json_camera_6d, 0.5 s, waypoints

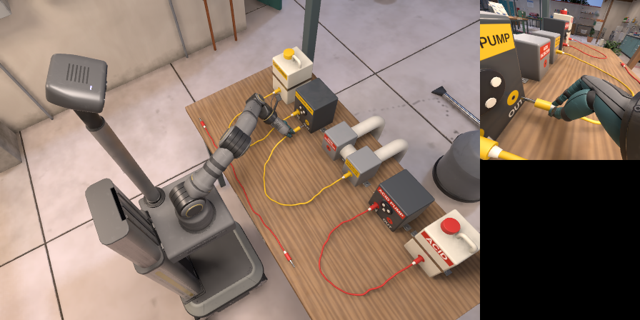R 227 -120 1430, 62 19 76, 37 79 -49, 0, tips 12 28 105, 15 44 106, 6 37 56. Base. Camera 2106, -10 -50 -86
{"arm": {"position": [0.227, -0.120, 1.430], "rotation": [0.691, -0.588, -0.419, 0.370, 0.787, -0.494], "gripper": 0.000, "thumb": [0.012, 0.028, 0.105], "index": [0.015, 0.044, 0.106], "middle": [0.006, 0.037, 0.056]}, "base": [0.000, 0.000, 0.000]}

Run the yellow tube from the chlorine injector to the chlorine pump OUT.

{"arm": {"position": [0.237, -0.131, 1.433], "rotation": [0.691, -0.589, -0.419, 0.370, 0.787, -0.494], "gripper": 0.000, "thumb": [0.013, 0.036, 0.103], "index": [0.015, 0.036, 0.104], "middle": [0.005, 0.037, 0.056]}, "base": [0.000, 0.000, 0.000]}
